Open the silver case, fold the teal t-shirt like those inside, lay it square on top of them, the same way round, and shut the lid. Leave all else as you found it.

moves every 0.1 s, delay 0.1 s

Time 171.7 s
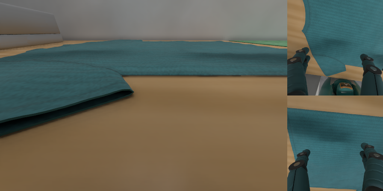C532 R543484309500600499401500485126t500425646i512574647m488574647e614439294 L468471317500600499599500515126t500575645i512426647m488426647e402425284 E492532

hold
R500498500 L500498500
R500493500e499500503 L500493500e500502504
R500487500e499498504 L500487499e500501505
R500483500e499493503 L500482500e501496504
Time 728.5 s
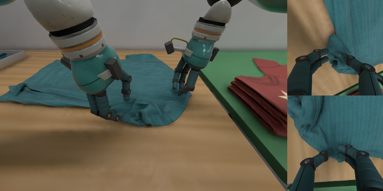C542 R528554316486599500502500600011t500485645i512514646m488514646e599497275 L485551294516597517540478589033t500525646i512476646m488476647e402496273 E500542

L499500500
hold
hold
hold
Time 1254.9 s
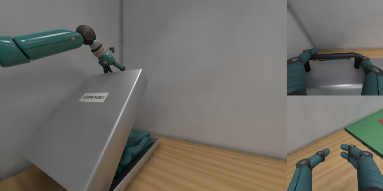C500 R650515276567549556558514420028t500477645i512522647m488522647e571544217 L466474399540557572585506448110t500562647i512449648m488420643e393479315 E538500

L501505503499500501500t500478502i500502501m500524508
Lm500528509
Lt500476502i500505500m500531509
hold
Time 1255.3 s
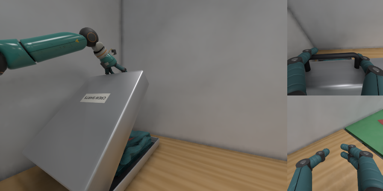C500 R650515276567549556558514420028t500477645i512522647m488522647e571544217 L466475400540558571585506448111t500562647i512449648m488420643e394479316 E538500

L499502500t500474502i500507500m500533509
L501504502499500501500t500475502i500505501m500531509
L502506505t500477502i500503500m500525508
L503509507498499502500
L504510509497499502500t500479502i500502500m500528508
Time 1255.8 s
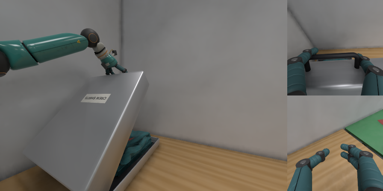C500 R650515276567549556558514420028t500477645i512522647m488522647e571544217 L467476402540559571585506448111t500562647i512449648m488420643e396480318 E538500

L505511509496500502500m500525508
L505512510496500502500t500480502i500501500m500524508
L505513511496500503500
L506514512496499503500t500481502m500525508
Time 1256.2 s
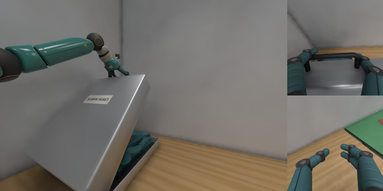C500 R650515276567549556558514420028t500477645i512522647m488522647e571544217 L470481407538564567585505447111t500562647i512449648m488420643e403482321 E538500

L506516512496499503500m500526508
L506516512496500502500
L506517512496500503500
L506518512495499503500t500482502i500500501m500525508
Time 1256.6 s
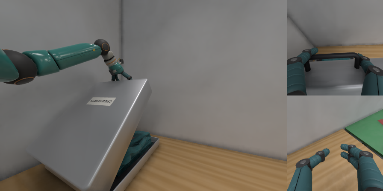C500 R650515276567549556558514420028t500477645i512522647m488522647e571544217 L472486412536568563584504447111t500563647i512449648m488420643e410483325 E538500

L506519512495499503500
L506520512495500503500
L506520512495500503500t500477502i500504500m500532509
L506520511495499503500t500473502i500508500m500535509
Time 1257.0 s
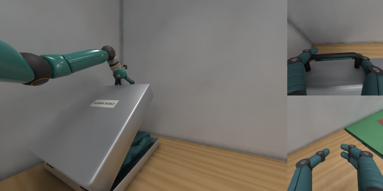C500 R650515276567549556558514420028t500477645i512522647m488522647e571544217 L475493418534574558584504446112t500563647i512448648m488420643e420483328 E538500

L505519510495499503500t500472501i500509500m500536509
L504519509495500503500t500473502i500506500m500533509
L504519508495500503500t500475502i500504501m500529509
L504519508496499502500t500477502i500502500m500528508
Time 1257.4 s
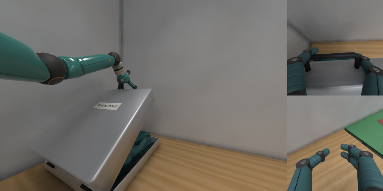C500 R650515276567549556558514420028t500477645i512522647m488522647e571544217 L478499423531579553584503446110t500562647i512449648m488421643e430481330 E538500

L503519507496499502500t500479502i500501500m500527508
L503518506496500502500t500480502
L502516505496500502500m500527509
L501515504496499502500t500482502
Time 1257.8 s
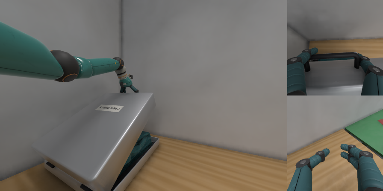C500 R650516276567549556558514419028t500477645i512522647m488522647e571544216 L480506427529582549584503446111t500562647i512448648m488420643e440478330 E538500

L501513503497499502500i500501501
L500512501498499502500
L499509499
Lt500480502i500511501m500524508
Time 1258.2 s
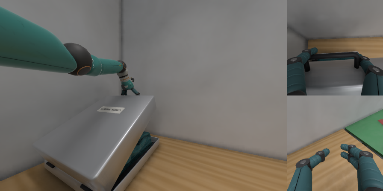C500 R650516276567549556558514420028t500477645i512522647m488522647e571544216 L481509429527584546584503446111t500561647i512447648m488419643e448474330 E538500

Lt500476502i500514501m500527509
Lt500475502i500514501m500528509
hold
L498504498t500476502m500527509
Lt500477502i500512501e516489497
